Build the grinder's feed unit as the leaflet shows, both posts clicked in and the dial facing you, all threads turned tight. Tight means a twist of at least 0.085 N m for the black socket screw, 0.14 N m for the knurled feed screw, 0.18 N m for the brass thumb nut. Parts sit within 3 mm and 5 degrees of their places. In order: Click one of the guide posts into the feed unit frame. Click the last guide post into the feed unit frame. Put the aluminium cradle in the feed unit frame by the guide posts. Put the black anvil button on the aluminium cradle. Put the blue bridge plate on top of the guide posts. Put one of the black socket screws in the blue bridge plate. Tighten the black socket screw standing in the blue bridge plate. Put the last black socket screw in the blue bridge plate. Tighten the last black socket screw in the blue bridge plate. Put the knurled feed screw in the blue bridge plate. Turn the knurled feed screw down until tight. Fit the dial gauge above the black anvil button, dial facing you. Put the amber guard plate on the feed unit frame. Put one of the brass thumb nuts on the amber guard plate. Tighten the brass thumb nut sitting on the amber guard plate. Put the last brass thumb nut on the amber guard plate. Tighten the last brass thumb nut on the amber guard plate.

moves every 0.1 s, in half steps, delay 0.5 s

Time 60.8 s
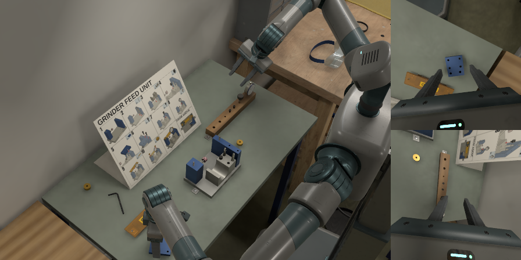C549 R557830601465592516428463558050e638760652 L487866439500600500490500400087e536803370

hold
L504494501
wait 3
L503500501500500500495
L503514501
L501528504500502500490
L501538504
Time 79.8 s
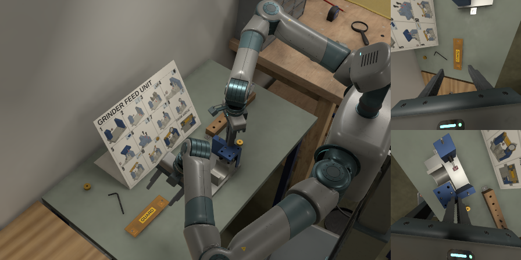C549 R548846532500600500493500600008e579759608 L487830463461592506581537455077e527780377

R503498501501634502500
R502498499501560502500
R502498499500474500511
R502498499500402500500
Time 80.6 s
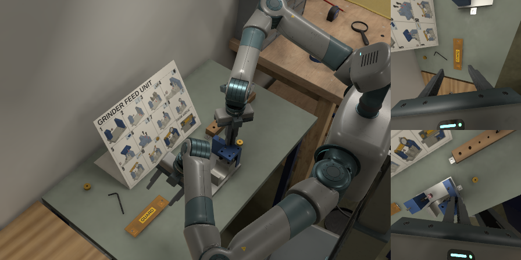C549 R548846532500600500597500525008e580752606 L487830463461592506581537455077e527781376

R502498499500352500500
R502498499500352500500
R504500499500352500500e498522507
R504498501500352500500
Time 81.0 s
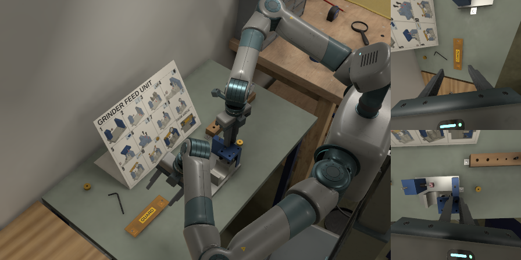C549 R548846532500600500560500580019e579756608 L487830463461592506581537455077e527780376

R504498501500352500500
R503498501500352500500
R503500501500352500500
R503498501500352500500e497522505
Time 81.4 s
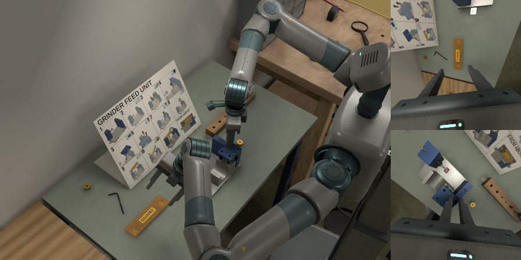C549 R548846531500600500485500599019e579760609 L487830463461592506581537455077e527780376

R503498501500352500500
R503498501500352500500
R503500501500352500500e499516503
R503498501500352500500
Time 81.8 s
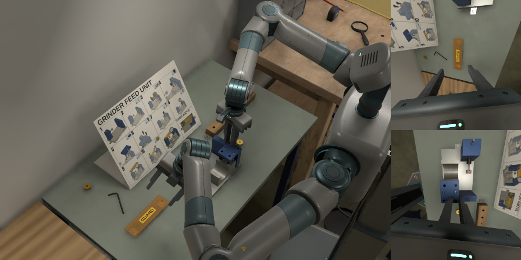C549 R548846531500600500425500566019e579763609 L487830463461592506581537455077e527781376

R503498501500352500500
R503498501500350500500
R504498501500350500500
R504498501500352500500e498514501
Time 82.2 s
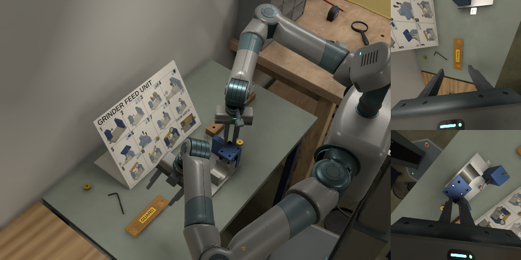C549 R548846532500600500402500483019e578767610 L487830463461592506581537455077e527780376

R504498499500352500500
R503500501501352502500
R503500501501352502500
R503500501501352502500
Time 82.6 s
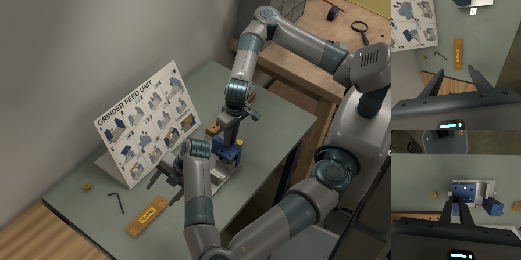C549 R548846532500600500444500417019e578769611 L487830463461592506581537455077e527781376

R503498501500358500500e497512497
R502498499500396500500
R502498499500440500500
hold
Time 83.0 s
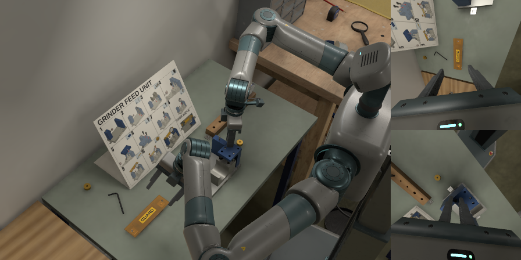C549 R548846531500600500520500402019e578771611 L487830463461592506581537455077e527780376

hold
hold
hold
R504498501500544500481
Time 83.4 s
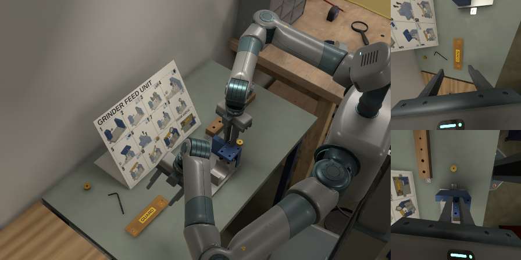C549 R548846531500600499578500438019e578773611 L487830463461592506581537455077e527780376

R504498501500588500500
R503498501500626500500e498490494
R503498501500642500500
R503498501500646500500
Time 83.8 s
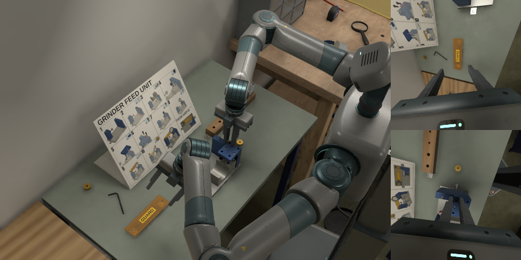C549 R548846531500600499582500443019e578773611 L487830463461592506581537455077e527780376

R503498501500648500500e501484497
R504498501500648500500
R504498501500648500500
R504498499500648500500
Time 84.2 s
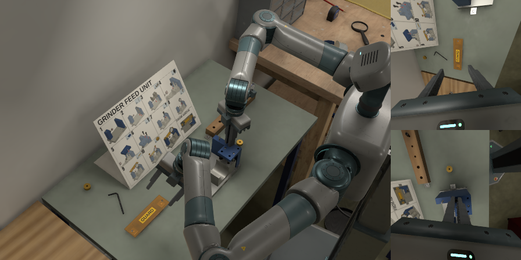C549 R548846531500600500541500409008e578772611 L487830463461592506581537455077e527780376

R504498499500644500500
R504498499500618500500
R504498499498590501500
R503498497498566501500e499494496
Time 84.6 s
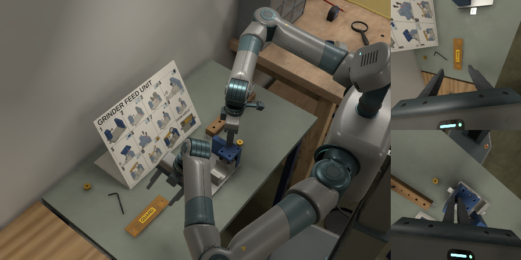C549 R548846532500600500463500407008e578769611 L487830463461592506581537455077e527781376

R501498497498554501500
R501498497498550501500
R501498497498554501500
R501498497498578501500
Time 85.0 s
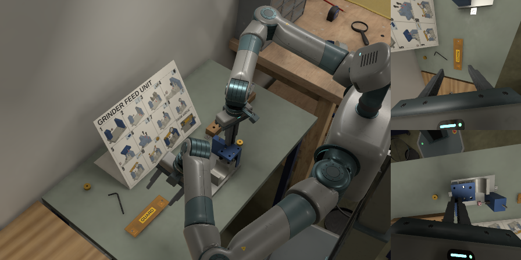C549 R548846532500600500413500451008e578768610 L487830463461592506581537455077e527781377

R501498497498602501500e501486497
R501498497498602501500
R501498497498584501500
R501498497498564501500
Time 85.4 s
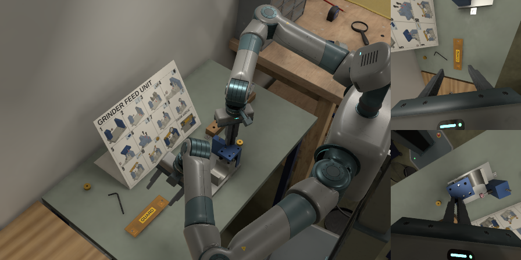C549 R548846532500600500402500478008e578766610 L487830463461592506581537455077e528780376

R499498498498554501500
R499498498498550501500
R499498498498554501500
R499498498499578503500
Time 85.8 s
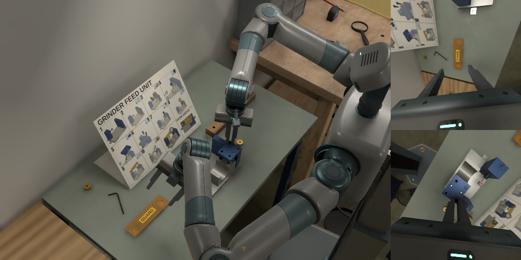C549 R548846532500600500403500523008e578765610 L487830463461592506581537455077e528781376

R499498498499608503500
R499498498499632503500e500484494
R499498498499642503500
R499498498499646503500
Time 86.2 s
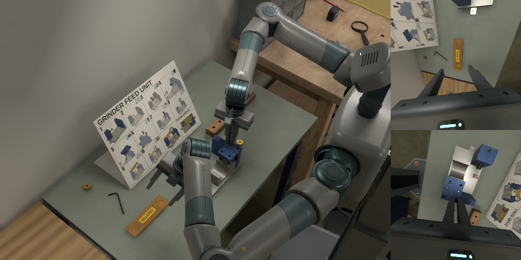C549 R549846532500600500416500555008e579763609 L487830463461592506581537455077e527781376

R497498499499648503500e502476493
R497498499500648500500
R498498501500648500500
R498498501501648502500
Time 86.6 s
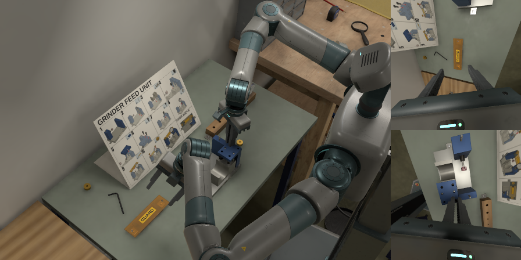C549 R549846532500600500455500589008e579762609 L487830463461592506581537455077e527781376

R498498501501648502500
R499498503501648502500e503470489
R499498503501634502500
R499498503501560502500
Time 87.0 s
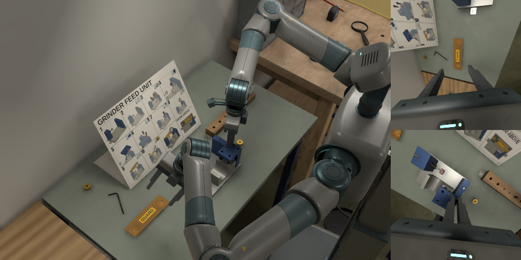C549 R549846531501600500541500591008e579758608 L488830463461592506581537455077e527781376

R499498503501474502511
R501498502501404502500
R501498502501368502500
R503498501500356500500
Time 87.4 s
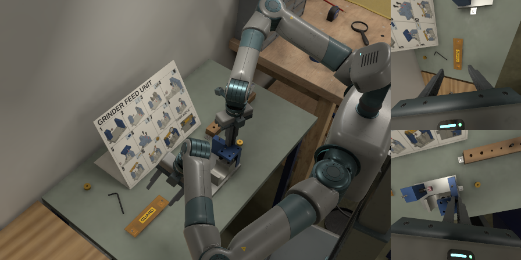C549 R549846531500600500594500535008e579753607 L487830463461592506581537455077e527781376

R503498501500352500500e496528506
R503498501500352500500
R503498501500352500500
R504498501500352500500
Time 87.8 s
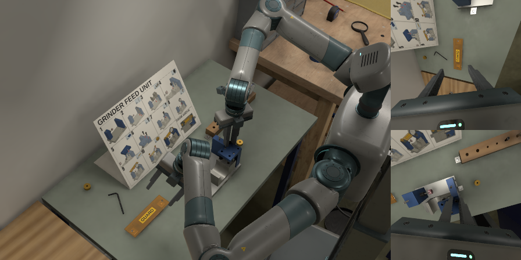C549 R548846531500600500581500558019e579755607 L487830463461592506581537455077e527781377

R503498501501352502500e497522505
R503498501501352502500
R502498499501352502500
R504498499500352500500
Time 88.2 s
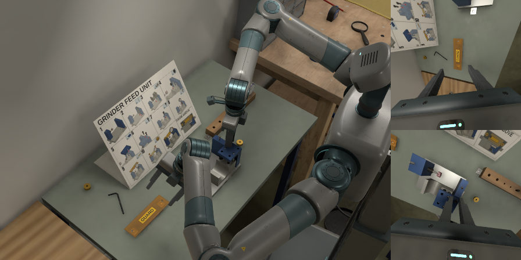C549 R548846532500600500515500599019e579759608 L487830463461592506581537455077e527780376

R504500501500352500500
R503500501500350500500e499518503
R503500501500350500500
R503498501502352499500
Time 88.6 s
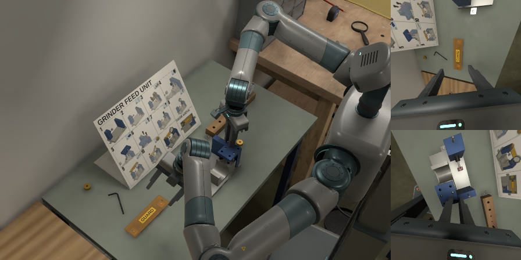C549 R548846532499600500448500585019e579761609 L487830463461592506581537455077e527780376

R503498501502352499500
R503498501500352500500
R503498501500352500500e499516503
R503498501500352500500
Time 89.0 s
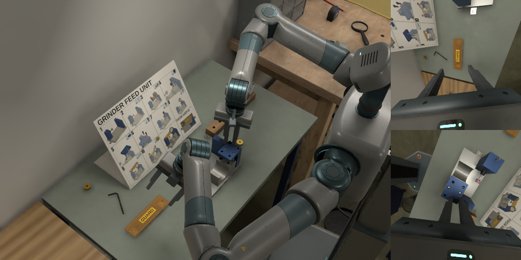C549 R548846531500600500401500512019e579765610 L487830463461592506581537455077e527781376

R503498501501352502500
R504498501500352500500
R504498501500352500500
R503498501500352500500e497514499
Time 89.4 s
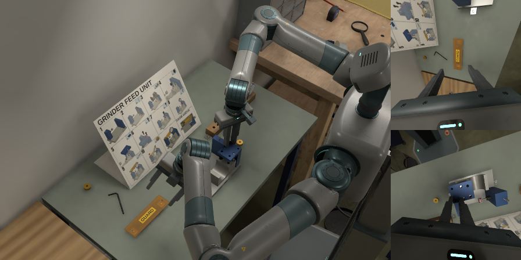C549 R548846531500600500416500445019e578767610 L487830463461592506581537455077e527781376

R503500501500352500500
R502498499501352502500
R502498499501358502500
R503498501501396502500
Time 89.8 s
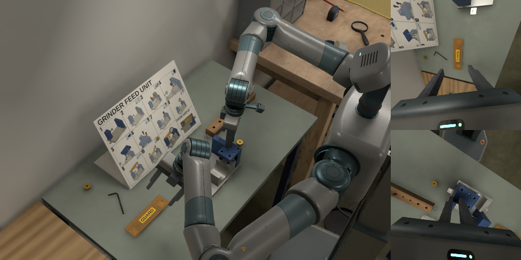C549 R548846531500600500490500400019e578771611 L487830463461592506581537455077e527781377

R503498501500438500500
hold
hold
hold
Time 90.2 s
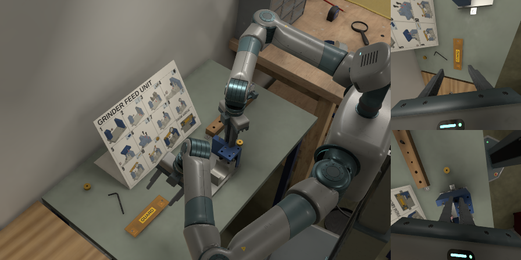C549 R548846531500600500564500423019e578773611 L487830463461592506581537455077e527780376

hold
R504500501500544500481e498492494
R504500501500590500500
R503498501500628500500
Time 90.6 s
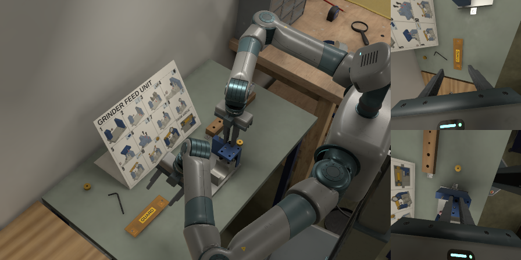C549 R548846532500600499582500443019e578774611 L487830463461592506581537455077e527780376

R503498501500642500500
R503498501500646500500
R503498501500642500500e498488494
R503498501500618500500
R502498499500590500500
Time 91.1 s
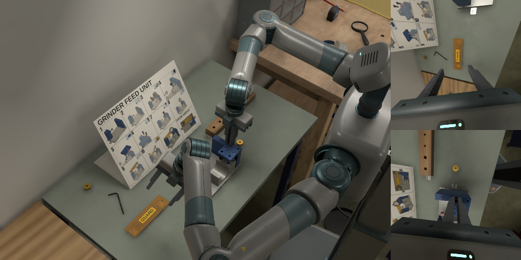C549 R548846531500600500565500424008e578772611 L487830463461592506581537455077e527781376

R502498499500566500500
R502498499500556500500
R502498499500552500500
R502498499500550500500
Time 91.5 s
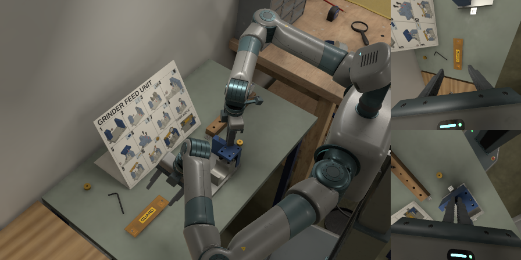C549 R548846532500600500494500400008e578770611 L487830463461592506581537455077e527780376

R502498499500548500500
R502498499500548500500
R502498499500548500500e499494496
R502498499500548500500
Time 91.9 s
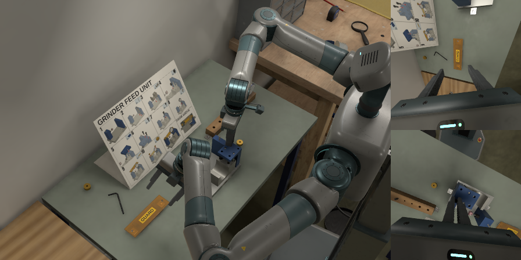C549 R548846532500600500457500410008e578770611 L487830463461592506581537455077e527780376

R502498499500548500500
R502498499500554500500
R502498499498578501500
R502498499498608501500e501488497
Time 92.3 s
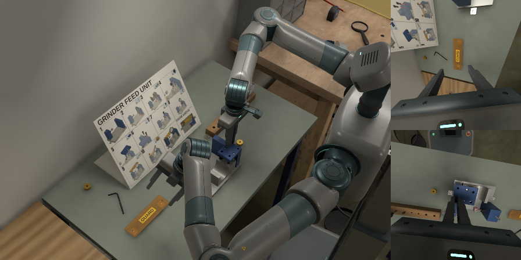C549 R548846532500600500437500422008e578769611 L487830463461592506581537455077e527780376

R501498497498632501500
R501498497500642500500
R501498497501646502500
R501498497501648502500
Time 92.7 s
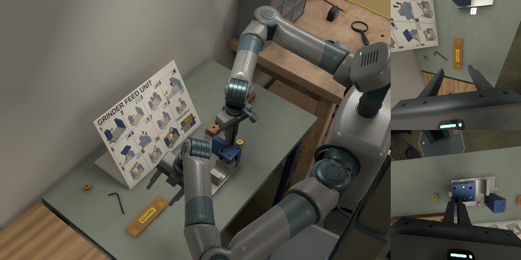C549 R548846532500600500419500442008e578768610 L487830463461592506581537455077e527780376

R501498497499648503500e500482494
R499498498499648503500
R499498498499648503500
R499498498499648503500e503478495
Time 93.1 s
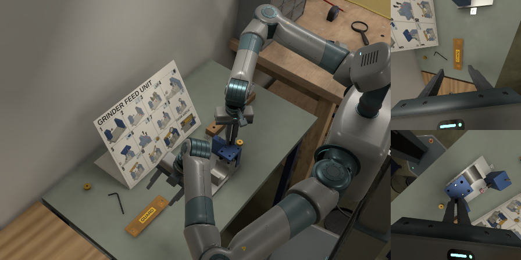C549 R548846532500600500401500510008e578765610 L487830463461592506581537455077e527780376

R499498498499648503500
R499498498499648503500
R498498501499648503500
R498498501501648502500e501474491
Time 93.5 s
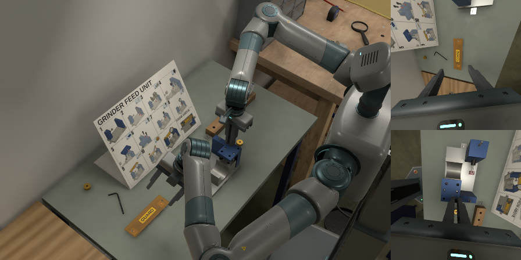C549 R549846532500600500430500572008e578763609 L487830463461592506581537455077e527780376

R498498501501650502500
R498498501501650502500
R498498501501650502500
R499498503501634502500
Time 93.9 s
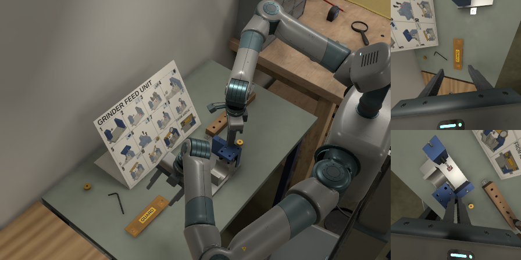C549 R549846532500600500512500599008e579759608 L487830463461592506581537455077e527781376

R501498502501560502500
R501498502501472502511e501500502
R501498502501402502500
R501498502500366500500
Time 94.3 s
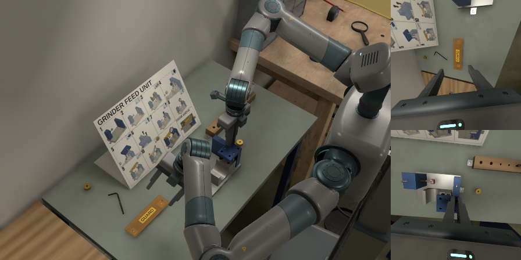C549 R549846531500600500580500560008e579755607 L487830463461592506581537455077e527781376

R503498501500356500500
R503498501500352500500
R503498501501352502500
R504498501500352500500e498522507
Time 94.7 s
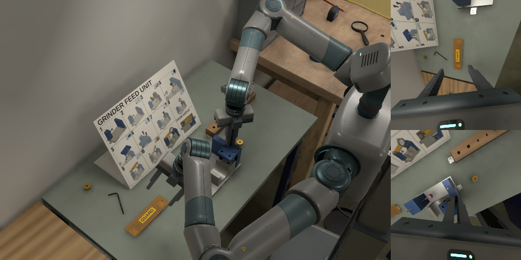C549 R548846531500600500594500535019e579754607 L487830463461592506581537455077e527781377

R504498499500352500500
R502498499500352500500
R502498499500352500500
R503498501500352500500
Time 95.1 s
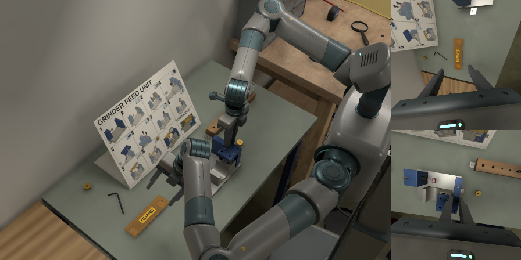C549 R548846532500600500543500590019e579759608 L487830463461592506581537455077e527781377

R503498501500352500500e497522503
R503498501500352500500
R504498501500352500500
R504500501500352500500e499516504
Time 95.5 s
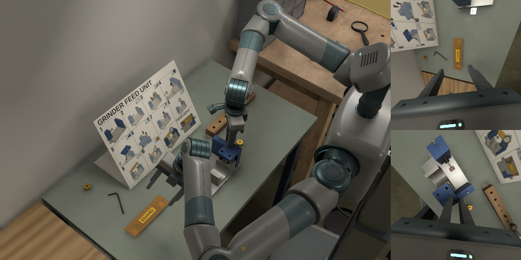C549 R548846531500600500466500594019e579762609 L487830463461592506581537455077e527781377

R503500501500352500500
R503498501500352500500
R503498501500352500500
R503498501500352500500
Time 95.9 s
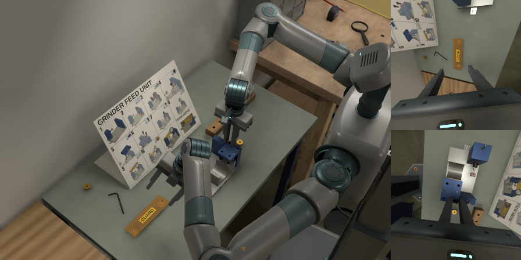C549 R548846531500600500409500541019e578765610 L487830463461592506581537455077e527780376

R503500501501350502500e498516501
R503498501501356502500
R504498499500380500500
R504498501500410500500
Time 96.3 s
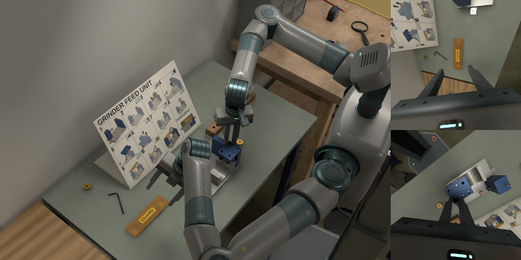C549 R548846531500600500404500473019e578767610 L487830463461592506581537455077e527781376

R503498501500434500500
R503498501500446500500
R503498501500450500500
R503498501500446500500
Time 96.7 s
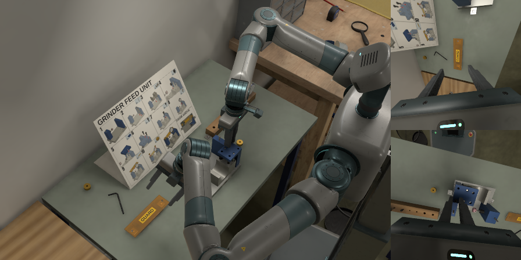C549 R548846532500600500452500412019e578769611 L487830463461592506581537455077e527781376

R503498501500422500500
R503498501501394502500e500506500
R503498501501370502500
R502498499501364502500
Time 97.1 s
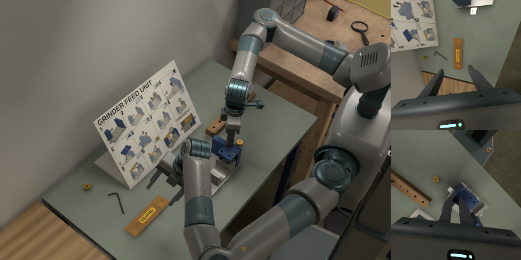C549 R548846531500600500498500400019e578771611 L487830463461592506581537455077e527781376

R502498499500396500500
hold
hold
hold
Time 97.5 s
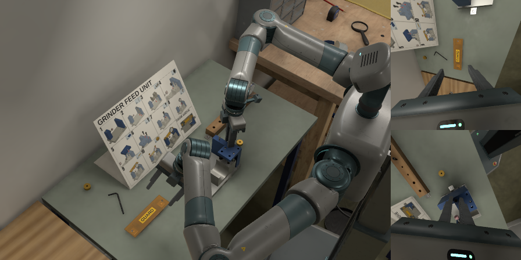C549 R548846532500600500540500409019e578772611 L487830463461592506581537455077e527781377

hold
hold
R504498501501544502481
R504498501500588500500e499490498
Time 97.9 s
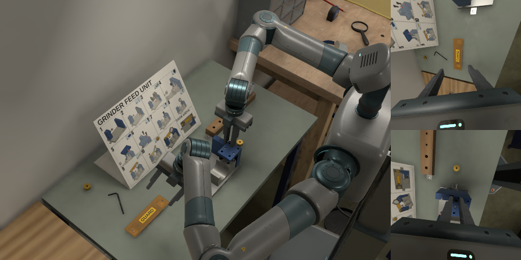C549 R548846531500600499580500440019e578773611 L487830463461592506581537455077e527781377

R503498501500626500500
R503498501500642500500
R503498501500646500500
R503498501500648500500
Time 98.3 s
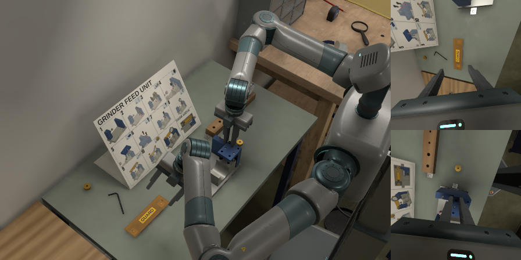C549 R548846531500600499582500443014e578773611 L487830463461592506581537455077e527781377

R504498501500648500500e499488498
R504498501500648500500
R504498499498648501500e501482497
R504498499498644501500
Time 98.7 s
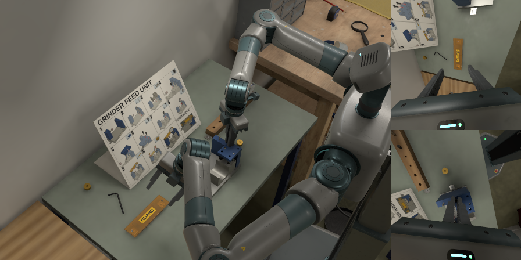C549 R548846531500600500523500403008e578771611 L487830463461592506581537455077e527781377

R504498499498620501500
R504498499500590500500
R503498497500566500500
R501498497498554501500
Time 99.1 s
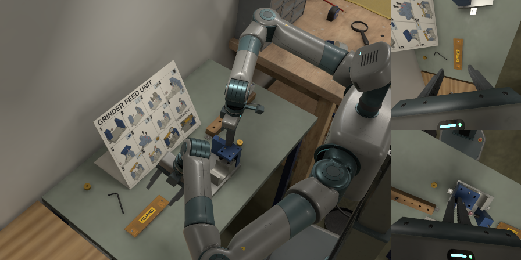C549 R548846532500600500446500416008e578769611 L487830463461592506581537455077e527780376

R501498497498550501500
R501498497498554501500
R501498497498578501500
R501498497499602503500e502486499
